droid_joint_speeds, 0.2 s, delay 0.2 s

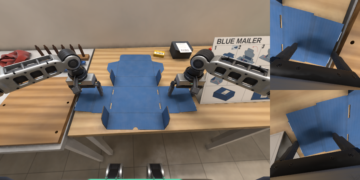R joints 60 50 -74 98 71 -85 47, 443 -236 25, 0 2 -100, 0 100 2, 110. L joints 62 49 -77 98 72 -83 47, 444 231 26, 0 -3 -100, 0 100 -3, 110. Torso joints 409. Base. Head 0 52. Camera 115 0 475, 62 0 -79, 0 -100 0

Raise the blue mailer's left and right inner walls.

[0.11, -0.05, 0.06, 0.08, 0.07, -0.17, 0.11, 0.00, 0.10, -0.06, 0.06, 0.07, 0.06, -0.16, 0.11, 0.00, 0.000, 0.000, 0.000, 0.00, 0.00, 0.00]
